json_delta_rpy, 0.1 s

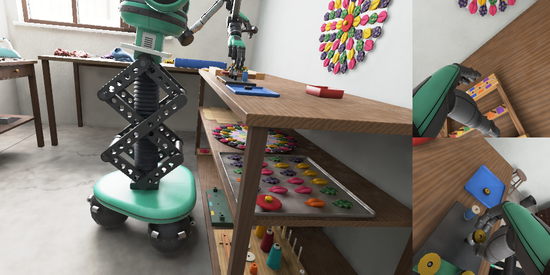R 381 -4 884, 0 1 -100, 4 -100 -1, 27, tips 10 26 124, 24 67 126, 4 70 125, -10 40 60, -21 40 54. L 468 392 1051, 0 0 -100, -100 0 0, 96, tips 15 12 123, 21 -106 124, 4 -106 125, -13 -107 122, -28 -104 102. Base. Camera 118 -1169 916, 12 94 -31, 99 -10 9

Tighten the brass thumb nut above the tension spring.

{"right": {"thumb": {"thumb_x": -2.0, "thumb_y": 1.2, "thumb_z": 0.6}, "middle": {"middle_x": 0.5, "middle_y": -1.3, "middle_z": 0.0}}}
